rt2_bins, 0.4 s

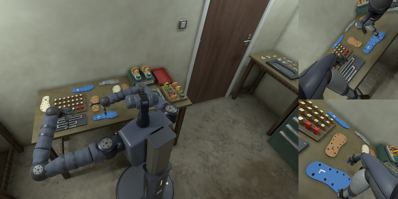R 531 57 45, 1 -1 -100, 94 -34 1, 85, tips 15 -4 124, 24 97 126, 6 97 125, -10 40 66, -22 39 59. L 460 331 168, 0 0 -100, -82 57 0, 96, tips 15 12 123, 21 -106 124, 4 -106 125, -13 -107 122, -28 -104 102. Base. Camera -463 356 1143, 57 -43 -70, -57 -82 4

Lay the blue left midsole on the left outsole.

0 128 128 125 128 128 128 27 128 128 128 128 128 128 128 128 128 128 128 128 128 128 128 128 128 128 128 128 128 0 128 128 128 128 128 128 128 128 128 128 128 128 128 128 128 128 128 128
